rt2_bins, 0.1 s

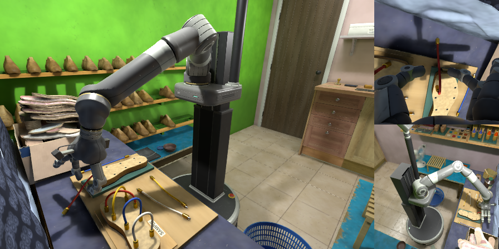R 726 132 84, 20 -13 -97, 16 -97 17, 49, tips 0 -37 160, 30 125 157, 0 35 162, -30 125 157. Base. Camera 861 732 498, -66 -66 -36, -71 70 3

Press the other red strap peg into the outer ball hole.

0 129 129 121 129 128 123 172 128 128 128 128 128 128 128 128 128 128 128 128 128 128 128
